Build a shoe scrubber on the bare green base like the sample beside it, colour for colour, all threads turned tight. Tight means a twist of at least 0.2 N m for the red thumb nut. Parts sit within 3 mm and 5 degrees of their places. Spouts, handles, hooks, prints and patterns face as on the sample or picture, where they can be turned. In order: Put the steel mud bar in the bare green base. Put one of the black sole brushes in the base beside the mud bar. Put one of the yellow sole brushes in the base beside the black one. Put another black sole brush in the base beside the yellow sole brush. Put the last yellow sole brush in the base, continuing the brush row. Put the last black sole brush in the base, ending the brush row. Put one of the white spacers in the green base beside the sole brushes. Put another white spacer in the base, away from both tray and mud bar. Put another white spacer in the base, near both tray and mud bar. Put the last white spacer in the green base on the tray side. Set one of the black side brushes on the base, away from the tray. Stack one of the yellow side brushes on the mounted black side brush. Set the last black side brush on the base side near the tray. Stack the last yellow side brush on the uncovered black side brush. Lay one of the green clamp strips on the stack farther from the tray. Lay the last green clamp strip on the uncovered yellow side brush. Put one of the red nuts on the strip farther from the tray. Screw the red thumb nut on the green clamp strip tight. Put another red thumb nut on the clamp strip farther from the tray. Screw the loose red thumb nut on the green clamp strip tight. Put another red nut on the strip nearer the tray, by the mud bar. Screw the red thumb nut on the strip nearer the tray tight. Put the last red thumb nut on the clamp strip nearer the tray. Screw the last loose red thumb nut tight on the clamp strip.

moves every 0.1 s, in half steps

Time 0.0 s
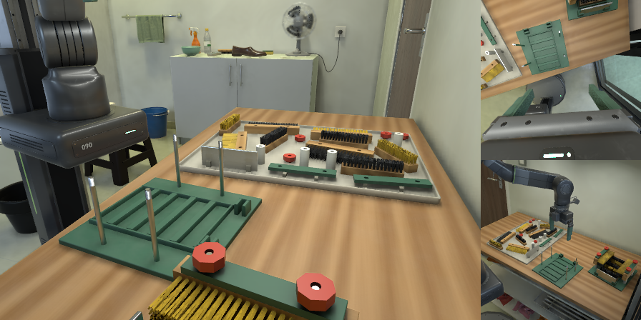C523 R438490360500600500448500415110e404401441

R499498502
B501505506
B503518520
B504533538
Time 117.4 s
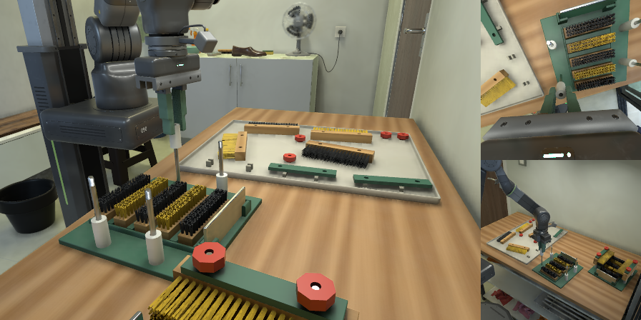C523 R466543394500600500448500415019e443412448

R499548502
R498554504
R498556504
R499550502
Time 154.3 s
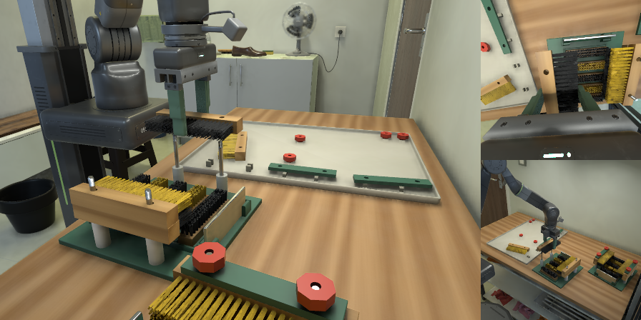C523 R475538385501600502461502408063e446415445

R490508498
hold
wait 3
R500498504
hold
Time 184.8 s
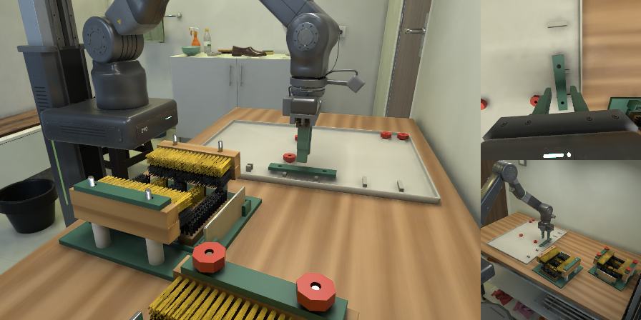C523 R528561409500600500470500404037e481435452

hold
R497506501
R497514501
R497524501
R497528501
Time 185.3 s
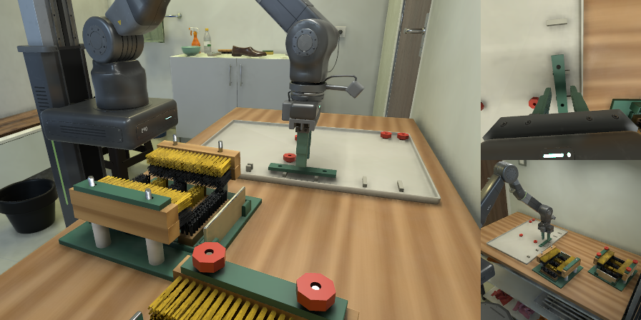C523 R527564409500600500470500404037e482436451

R497524501
R499516502
R499508502
hold
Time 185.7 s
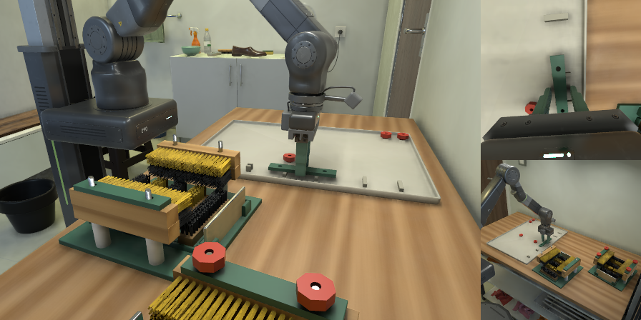C523 R527569409500600500470500404037e484439451

hold
R499498502500500500479
hold
hold
hold
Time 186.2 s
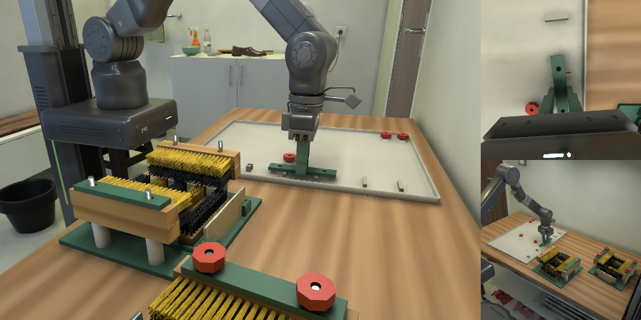C523 R527569410500600500470500404023e484439451

hold
hold
hold
R497498501500500500490
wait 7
R500488500
R498474499
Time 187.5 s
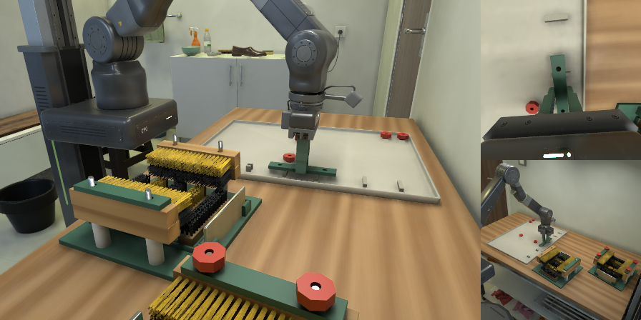C523 R527567409500600500470500404023e484438451

R488454497501500498500
R477438493
R450436483503502499500
R427442472505504498500
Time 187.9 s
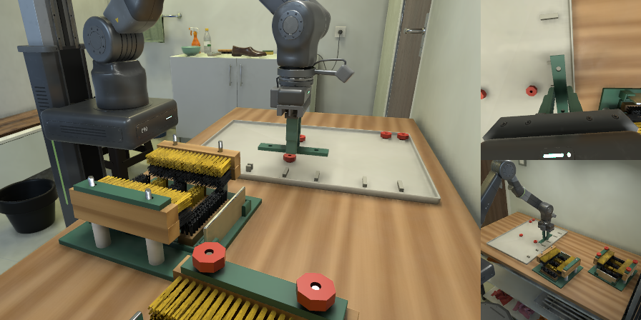C523 R522556407501600501470501405023e476430451

R416442467508506497500
R414442468507506499500
R414444468507504499500
R414446468505504498500
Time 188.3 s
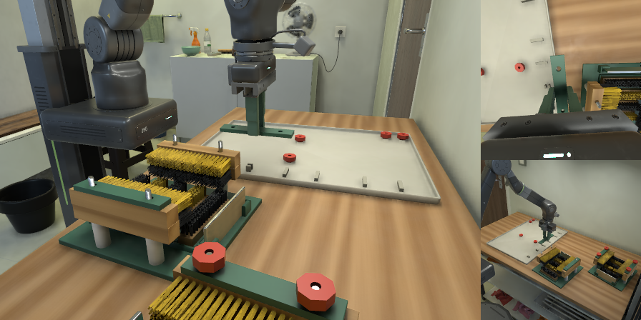C523 R501543399503600507466508406023e461420449

R410456466505506498500
R407468467507506499500
R414486468507504499500
R427498472504504500500
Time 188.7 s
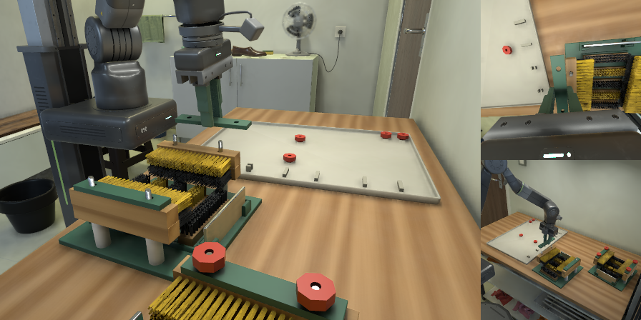C523 R481537391505599512463513408023e448415445

R451508481
R473512492502502501500
R489508499
hold
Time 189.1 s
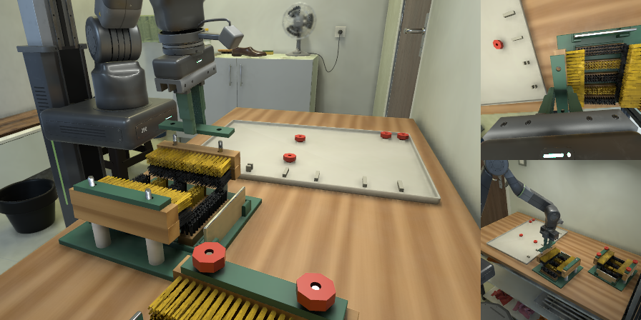C523 R476539389505599513461514409023e446416442

hold
R499498502
hold
R499504502
R501512503
R503516504
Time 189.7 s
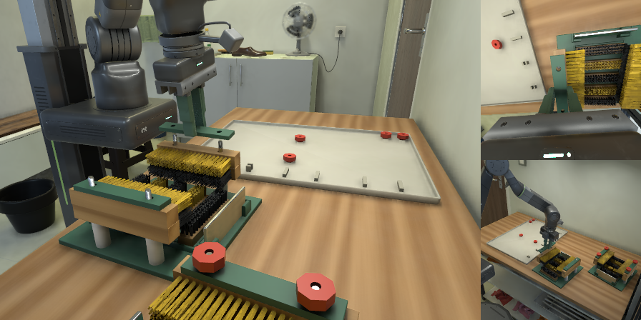C523 R476541389505599513461514409023e447417441

R501514503
R499512502
R497512501
R497512501
